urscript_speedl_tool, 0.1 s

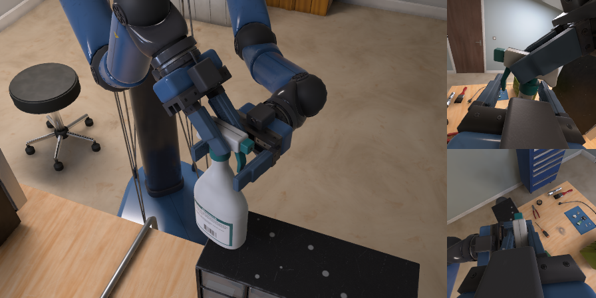R 10 438 444, 53 70 -48, -67 0 -75, 28. L -4 487 438, -68 2 -73, -73 0 68, 77. Camera 1842, 0 72 70, 100 -1 0

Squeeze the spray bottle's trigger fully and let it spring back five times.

speedl(in_tool([0.000, 0.000, 0.000, 0.00, 0.00, 0.00]), a=5) # right
rq_move(254) # right
speedl(in_tool([0.007, 0.005, 0.004, 0.00, 0.00, 0.00]), a=5) # left
rq_move(155) # left
